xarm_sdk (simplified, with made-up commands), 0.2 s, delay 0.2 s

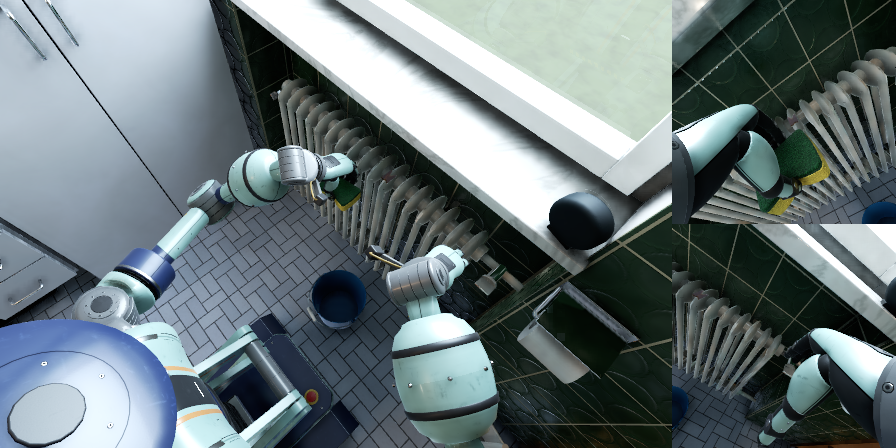R 570 -132 872, 0 0 -100, 100 0 0, 96, tips 15 -12 123, 21 106 124, 4 106 125, -13 107 122. L 621 178 789, 10 1 -99, -99 0 -10, 42, tips 16 -15 125, 21 -73 126, 4 -71 125, -13 -68 122. Camera 269 -204 1554, 31 36 -88, 75 -66 0
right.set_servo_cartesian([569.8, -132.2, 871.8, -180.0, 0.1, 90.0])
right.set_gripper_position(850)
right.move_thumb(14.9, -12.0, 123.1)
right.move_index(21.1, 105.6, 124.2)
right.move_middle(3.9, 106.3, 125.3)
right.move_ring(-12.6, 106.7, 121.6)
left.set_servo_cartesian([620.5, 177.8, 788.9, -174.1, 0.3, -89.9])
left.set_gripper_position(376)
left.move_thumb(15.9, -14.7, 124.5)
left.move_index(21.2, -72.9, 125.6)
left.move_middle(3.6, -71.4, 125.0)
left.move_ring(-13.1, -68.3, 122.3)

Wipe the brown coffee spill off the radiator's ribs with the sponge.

right.set_servo_cartesian([569.8, -132.3, 852.8, -180.0, 0.1, 90.0])
left.set_servo_cartesian([620.1, 178.6, 770.3, -174.2, 0.3, -89.9])
left.set_gripper_position(256)
left.move_thumb(14.9, -20.5, 123.6)
left.move_index(21.2, -69.4, 125.2)
left.move_middle(3.9, -70.4, 125.0)
left.move_ring(-12.9, -65.6, 121.8)
